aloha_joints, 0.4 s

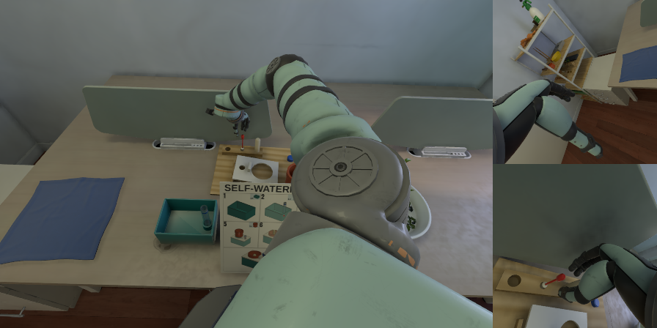R joints 69 67 -115 58 -121 59 -84, 470 -613 901, -1 0 -100, 7 -100 0, 31, tips 13 18 105, 18 61 106, 4 61 106. L joints -20 116 58 95 139 -102 53, 384 410 1393, 0 0 -100, -100 0 0, 81, tips 13 10 103, 18 -89 104, 3 -90 105. Torso joints 356. Base. Head -54 48. Camera 54 -64 1484, 38 -54 -75, -81 -59 3
[-0.346, 2.017, 1.008, 1.658, 2.419, -1.778, 0.933, 1.00, 0.013, 0.010, 0.103, 0.018, -0.089, 0.104, 0.003, -0.090, 0.105, 1.212, 1.165, -2.001, 1.019, -2.120, 1.035, -1.468, 0.38, 0.013, 0.018, 0.105, 0.018, 0.061, 0.106, 0.004, 0.061, 0.106, 0.356, 0.000, 0.000, 0.000, -0.937, 0.831]

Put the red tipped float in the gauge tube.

[-0.346, 2.016, 1.008, 1.658, 2.419, -1.779, 0.934, 1.00, 0.013, 0.010, 0.103, 0.018, -0.089, 0.104, 0.003, -0.090, 0.105, 1.139, 1.121, -1.967, 0.888, -2.064, 0.962, -1.519, 0.38, 0.013, 0.018, 0.105, 0.018, 0.061, 0.106, 0.004, 0.062, 0.106, 0.356, 0.000, 0.000, 0.000, -0.934, 0.831]
